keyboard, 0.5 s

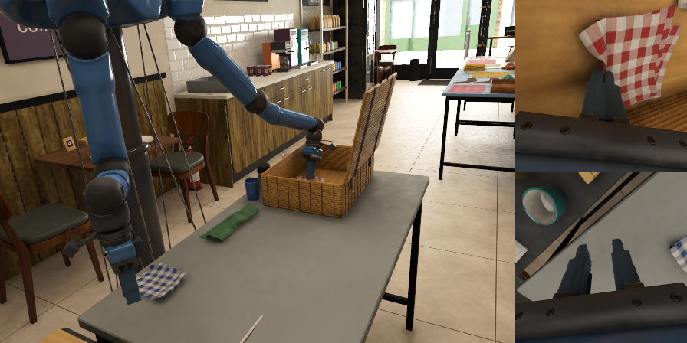R -310 514 703, 9 99 -11, -49 14 86, 29. L 181 623 1598, -18 90 -40, -57 -43 -70, 2. Base. Camera 1451, -3 34 94, 100 7 0

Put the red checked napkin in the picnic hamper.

L> a4 f2 s4 e2 x2
